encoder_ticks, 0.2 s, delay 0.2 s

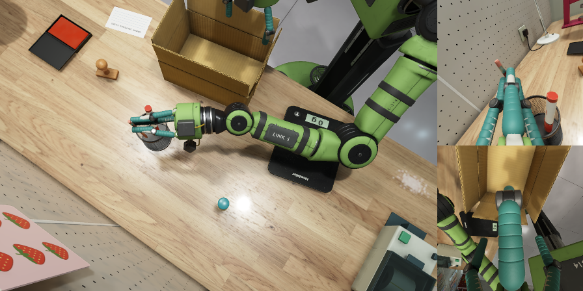R joints 116 6 -88 85 -64 96 -99, 410 53 280, 0 0 -100, 0 -100 0, 102. L joints 42 33 -43 88 -5 -22 57, 724 161 182, 96 -28 -3, -27 -96 7, 13. Torso joints 783. Camera 633 440 897, -9 -23 -97, -95 32 1
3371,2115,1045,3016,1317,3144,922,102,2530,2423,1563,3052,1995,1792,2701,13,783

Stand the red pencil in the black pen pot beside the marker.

3371,2115,1045,3016,1317,3144,922,102,2473,2379,1608,2995,1924,1862,2711,8,783
